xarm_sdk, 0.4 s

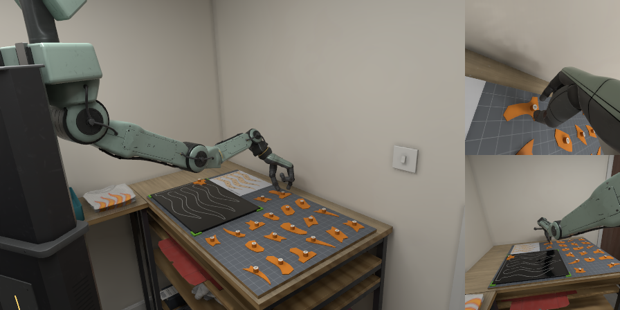R 783 -348 54, -14 -10 -98, 48 -88 2, 14, tips 19 33 149, 21 80 150, 8 53 89, -13 48 80. Base. Camera -531 -688 628, 88 38 -29, 38 -92 -7
arm.set_servo_cartesian([783.5, -347.8, 54.0, 178.8, 9.9, 28.2])
arm.set_gripper_position(107)
arm.move_thumb(19.3, 32.8, 148.6)
arm.move_index(20.7, 79.9, 150.4)
arm.move_middle(8.4, 53.0, 88.9)
arm.move_ring(-13.4, 48.3, 79.9)
base.move(0.0, 0.0, 0.0)

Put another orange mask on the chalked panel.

arm.set_servo_cartesian([783.5, -347.8, 50.9, 178.7, 10.0, 28.4])
arm.set_gripper_position(109)
arm.move_thumb(19.4, 32.1, 148.7)
arm.move_index(20.6, 79.7, 150.4)
arm.move_middle(8.3, 53.1, 88.5)
arm.move_ring(-13.4, 48.1, 79.1)
base.move(0.1, 0.0, 0.0)
